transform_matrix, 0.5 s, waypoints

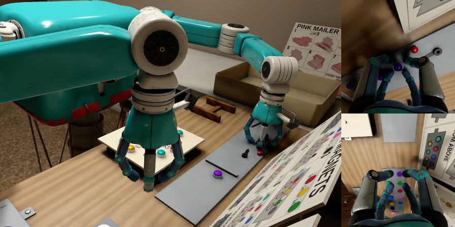R 520 -256 134, -2 -1 -100, 63 -78 0, 31, tips 0 -22 123, 22 0 123, 0 22 123, -22 0 123. L 580 165 18, 0 0 -100, 23 -97 0, 31, tips 0 22 123, 22 0 123, 0 -22 123, -22 0 123. Base. Camera 735 -515 419, -51 73 -46, 80 60 6
right matrix: 0.776 0.630 -0.016 0.520 0.630 -0.777 -0.006 -0.256 -0.016 -0.005 -1.000 0.134; gripper: 0.031; thumb: 0.000 -0.022 0.123; index: 0.022 0.000 0.123; middle: 0.000 0.022 0.123; ring: -0.022 0.000 0.123
left matrix: 0.973 0.231 -0.003 0.580 0.231 -0.973 -0.002 0.165 -0.004 0.001 -1.000 0.018; gripper: 0.031; thumb: 0.000 0.022 0.123; index: 0.022 0.000 0.123; middle: 0.000 -0.022 0.123; ring: -0.022 0.000 0.123
base: 0.000 0.000 0.000

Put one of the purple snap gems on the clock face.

right gripper: 0.030
left matrix: 0.970 0.242 0.004 0.579 0.242 -0.970 -0.001 0.165 0.004 0.001 -1.000 0.015; gripper: 0.020; thumb: 0.000 0.016 0.123; index: 0.016 0.000 0.123; middle: 0.000 -0.016 0.123; ring: -0.016 0.000 0.123
